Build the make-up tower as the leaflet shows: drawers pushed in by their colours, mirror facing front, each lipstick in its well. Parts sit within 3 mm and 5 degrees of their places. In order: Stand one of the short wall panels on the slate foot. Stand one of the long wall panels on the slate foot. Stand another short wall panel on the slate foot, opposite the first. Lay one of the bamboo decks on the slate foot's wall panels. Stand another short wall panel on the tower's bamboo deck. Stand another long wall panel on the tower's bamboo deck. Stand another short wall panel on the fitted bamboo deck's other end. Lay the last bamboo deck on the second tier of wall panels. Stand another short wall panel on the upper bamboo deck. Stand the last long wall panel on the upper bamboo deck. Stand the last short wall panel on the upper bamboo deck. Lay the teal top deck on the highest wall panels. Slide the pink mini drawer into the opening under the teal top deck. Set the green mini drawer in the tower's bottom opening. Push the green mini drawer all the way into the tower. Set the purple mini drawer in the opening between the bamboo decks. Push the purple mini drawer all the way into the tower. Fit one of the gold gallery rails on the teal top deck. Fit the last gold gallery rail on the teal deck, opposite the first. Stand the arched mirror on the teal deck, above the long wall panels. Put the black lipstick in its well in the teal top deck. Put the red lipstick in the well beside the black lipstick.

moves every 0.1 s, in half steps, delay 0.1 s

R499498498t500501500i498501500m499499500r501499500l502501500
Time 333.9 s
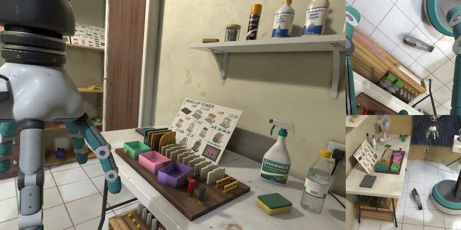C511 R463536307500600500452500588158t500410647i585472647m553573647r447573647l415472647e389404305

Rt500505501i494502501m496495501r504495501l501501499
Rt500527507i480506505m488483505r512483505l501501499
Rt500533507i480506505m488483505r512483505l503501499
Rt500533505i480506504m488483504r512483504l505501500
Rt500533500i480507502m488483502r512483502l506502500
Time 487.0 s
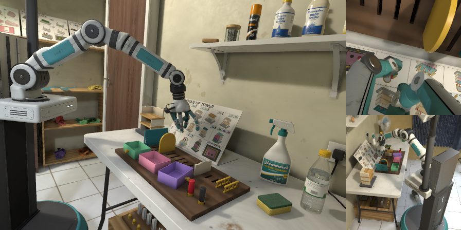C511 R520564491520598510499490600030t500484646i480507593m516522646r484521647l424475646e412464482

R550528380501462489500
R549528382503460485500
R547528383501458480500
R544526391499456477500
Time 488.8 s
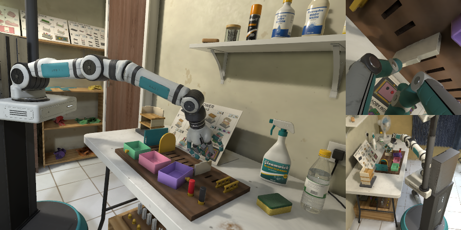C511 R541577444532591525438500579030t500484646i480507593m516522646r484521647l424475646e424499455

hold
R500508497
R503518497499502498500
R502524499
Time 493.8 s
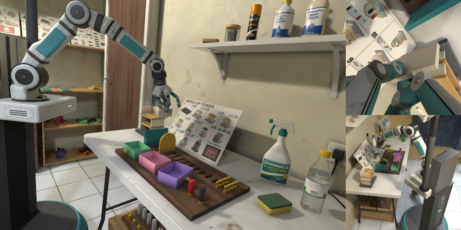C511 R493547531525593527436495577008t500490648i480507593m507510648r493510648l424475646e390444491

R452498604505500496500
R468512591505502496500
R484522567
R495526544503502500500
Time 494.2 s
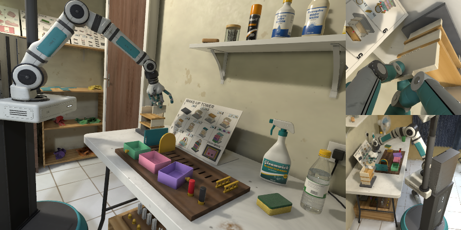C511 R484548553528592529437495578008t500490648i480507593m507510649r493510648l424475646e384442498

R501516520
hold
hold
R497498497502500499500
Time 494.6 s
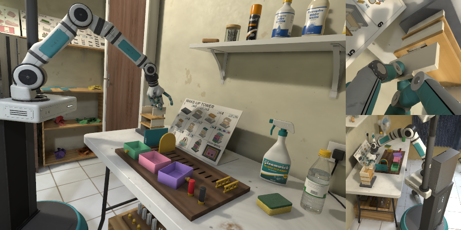C511 R485551558528591529438494578008t500490648i480507593m507510649r493510648l424475646e387444501

hold
hold
R499496498
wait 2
R499496496
hold
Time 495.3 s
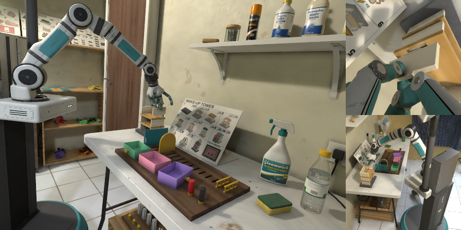C511 R485551558528591530438494578008t500490648i480507593m507510649r493510648l424475646e386443501

hold
hold
R494502502496502501500
R492506507492502499500
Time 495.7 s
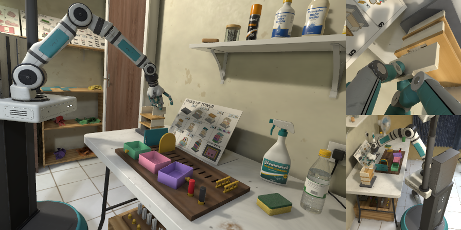C511 R485551557528591530438494578008t500490648i480507593m507510649r493510648l424475646e386443500

R492508509490502501500
R492508507492502499500
R494508502494502500500
R496508498
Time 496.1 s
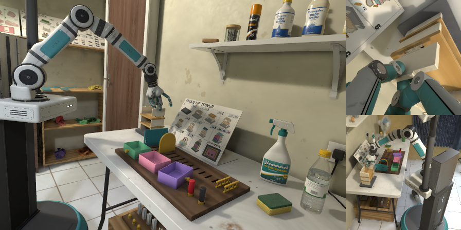C511 R483553559529593523439499579008t500490648i480507593m507510649r493510648l424475646e387444503

R497508497
R497506497
R499504498
R499504498
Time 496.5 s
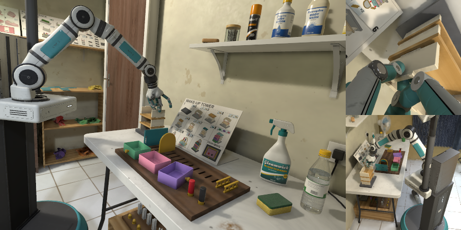C511 R483555559529593522439499580008t500490648i480507593m507510649r493510648l424475646e387445504

R499504498
R497502497
hold
hold
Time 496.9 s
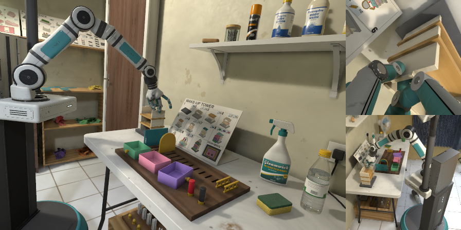C511 R483556559529593522439499580008t500490648i480507593m507510648r493510648l424475646e388445504

R499500498
hold
Rt500494500m502503500r498503500l500500501
Rl491497497
hold
Rt500494499m503503500r497503500l491497497
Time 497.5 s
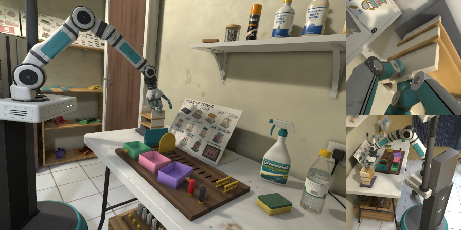C511 R483557559528593522439499580014t500485648i480507593m509512648r492512648l420474646e388445504

Rt500497499m503503500r497503500l494498498
Rt500499499m503503500r497503500l496499499
Rt500502500m502504500r498504500l496499499
hold
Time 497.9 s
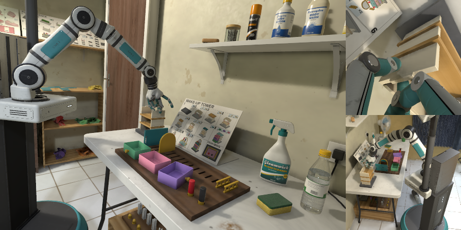C511 R483557559529593522439499580021t500482647i480507593m511515648r489515648l413471643e388445504

Rm501502499r499501499l497499499
Rm500500499r500500499l497499499
Rl497499499
Rl497499499
Rl497499499
R499494498l497499499
R499482498l497499499
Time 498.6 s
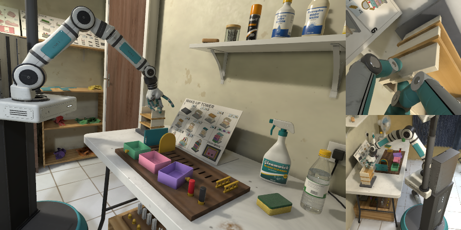C511 R483557559529593522439499580022t500484647i480507593m512517647r488516647l407470642e388445504

R497466497l497499499
R496456493501512502500l497499499
R498458489505526506500
R501470480508544512500
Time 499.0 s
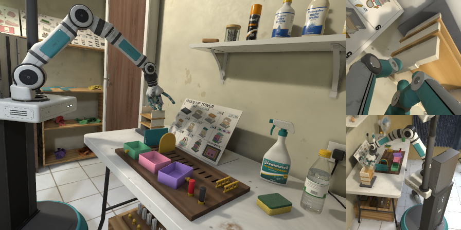C511 R483551558529593522442499582022t500484647i480507593m512517647r488516647l403468640e386444503

R501486470509562516500
R500496466507572518500
R500502463507574518500
R501506462506576516500
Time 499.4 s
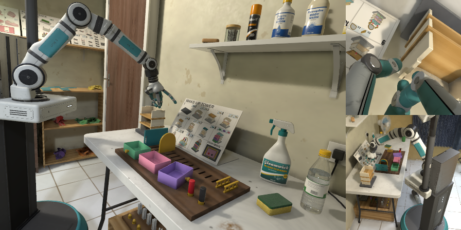C511 R484547553527595516482489598022t500484647i480507593m512517647r488516647l402468640e385443501

R502508459505578515500
R502510459503578513500
R502512459502578511500
R502512459501578507500
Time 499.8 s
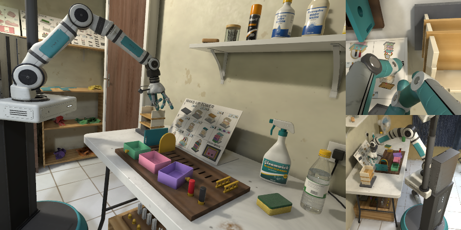C511 R484549544522597505539486591022t500484647i480507593m512517647r488516647l402468640e387444501

R502514459500578506500
R500514457498580504500
R500516457497580503500
R502518459494578500500
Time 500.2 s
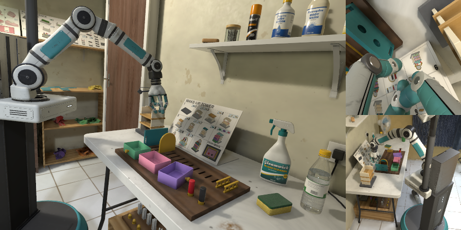C511 R485553535517598494584489553022t500484647i480507593m512517647r488516647l402468640e390446501

R502520459493578498500
R500522460492578497500
R501522462491578492500
R501522462488578489500
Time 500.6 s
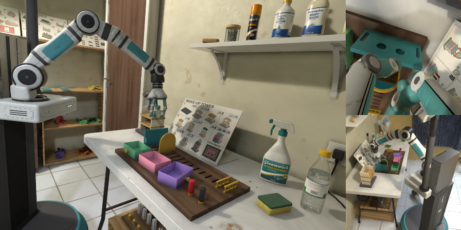C511 R485558526510598481599490498022t500484647i480507593m512517647r488516647l402468640e395450502

R501524465487576488500
R501526470487570488500
R501526473487560488500
R500522482491544489500
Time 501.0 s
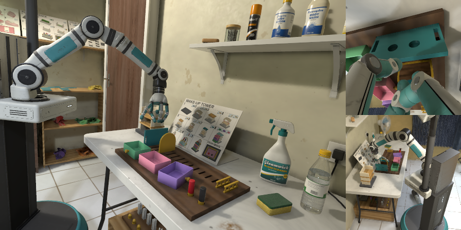C511 R486563519503595469582479446022t500484647i480507593m512517647r488516647l402468640e400455504

R500520487493530492500
R499510493496516495500
R497502497
R497498500500500500500
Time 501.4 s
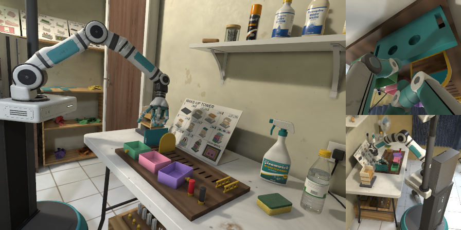C511 R486568516500593463565472429022t500484647i480507593m512517647r488516647l402468640e403459505

hold
hold
R497498497
hold
R497504497
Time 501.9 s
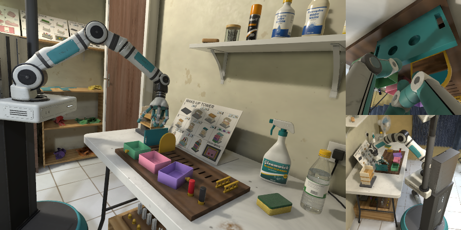C511 R486568516500593463565472429022t500484647i480507593m512517647r488516647l402468640e404459505

R497514497
R497522497
R497524497
R497522497
